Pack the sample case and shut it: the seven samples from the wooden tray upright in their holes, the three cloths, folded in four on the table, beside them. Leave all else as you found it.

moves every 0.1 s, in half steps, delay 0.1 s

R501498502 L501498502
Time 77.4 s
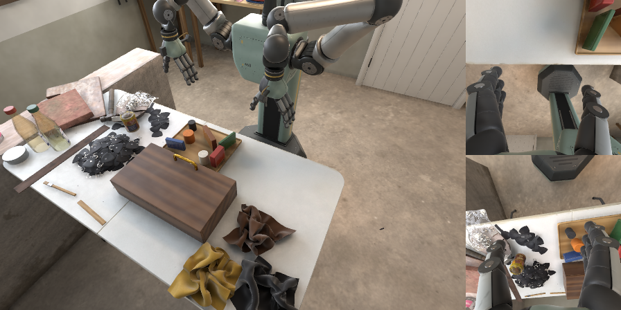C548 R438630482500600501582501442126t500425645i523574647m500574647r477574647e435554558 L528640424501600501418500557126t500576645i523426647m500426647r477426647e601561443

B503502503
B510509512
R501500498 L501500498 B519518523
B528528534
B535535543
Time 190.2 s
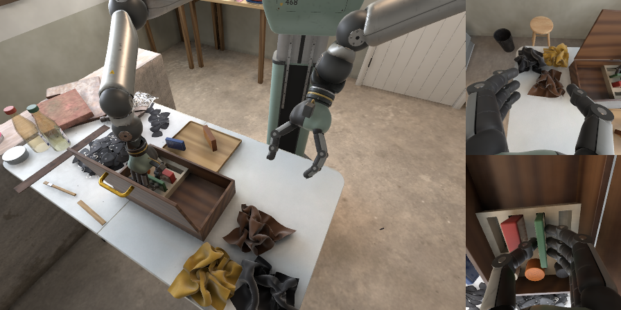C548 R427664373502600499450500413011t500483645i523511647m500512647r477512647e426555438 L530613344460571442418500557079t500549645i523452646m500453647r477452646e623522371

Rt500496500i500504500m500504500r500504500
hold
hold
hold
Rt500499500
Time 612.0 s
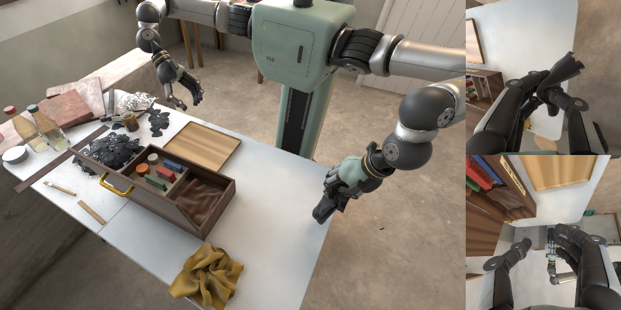C548 R460621420552567447567507574038t500471645i523528647m500527647r477528646e423580536 L561640343476593527578535448000t500509646i523502646m500491649r477503644e642571363

L457484504489496497500
L453484504489496497500
L451486504489496495500
L449488503489496495500
L446490505489496497500
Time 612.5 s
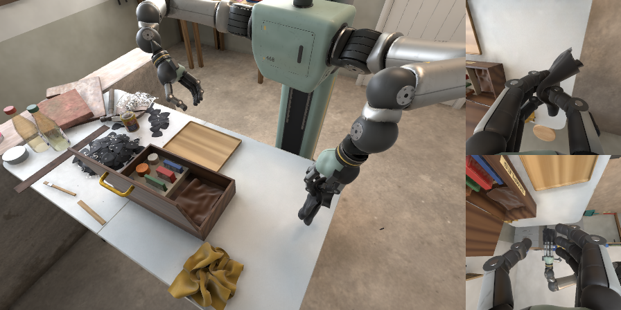C548 R460621420552567447567507574038t500471645i523528647m500527647r477528646e423580536 L548637343480597517581526447000t500509646i523502646m500491649r477503644e633564360

L448490505489496497500
L449492503489496497500
L449492503487496494500e439466494
L451494504489496495500
L451496504490496497500
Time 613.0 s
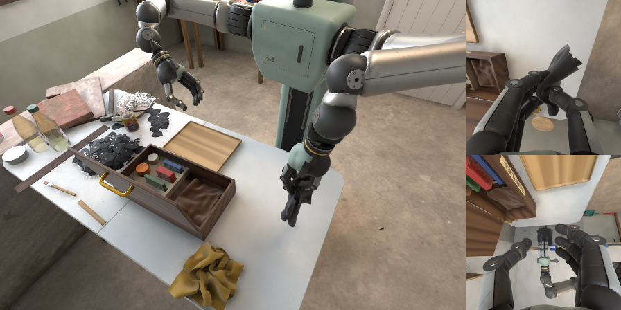C548 R460621420552567447567507574038t500471645i523528647m500527647r477528646e423580536 L534635343485599505584515448000t500509646i523502646m500491649r477503644e619557357

L453498503493496496500
L454498501495498496500
L451498502497500497500
L453498503497500497500
L455498503497500497500
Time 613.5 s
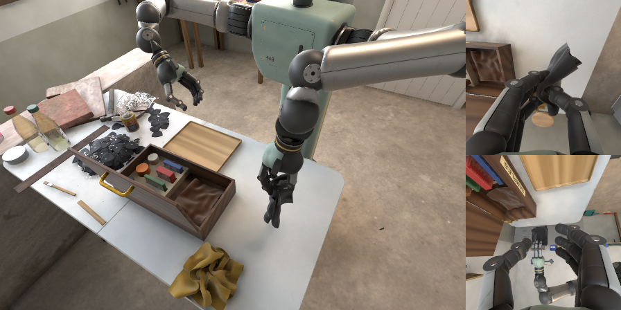C548 R459621420552567447567507574038t500471645i523528647m500527647r477528646e423579536 L520635343489599500585510449000t500509646i523502646m500491649r477503644e603552356

L453500503497498497500
L453500503497498497500
L453500503497500497500e433488513
L454500501497500497500
L454500501497498497500
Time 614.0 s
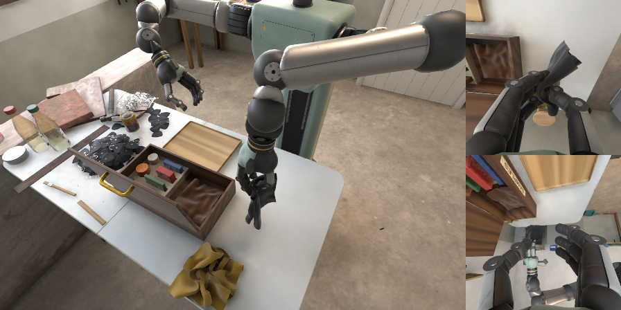C548 R459621420552567447567507574038t500471645i523528647m500527647r477528646e423580536 L507635343493600497586505449000t500509646i523502646m500491649r477503644e587549358

L453500503497498497500
L455502503497500497500
L464502502497500497500
L473502500
L485500502498500499500
